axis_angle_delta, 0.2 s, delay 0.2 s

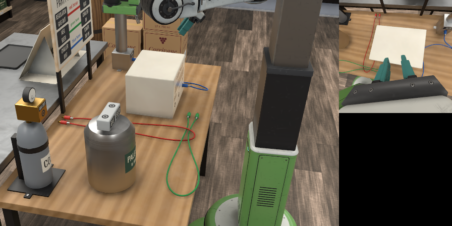R 300 -480 363, 55 14 -82, 25 -97 0, 32. Base. Camera 156 1319 1016, 9 -85 -52, -99 -12 3

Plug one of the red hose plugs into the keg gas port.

position: 0.0 0.0 0.0; rotation: -0.11 0.70 -0.71 0.1
base: -5.2 -1.5 9.7
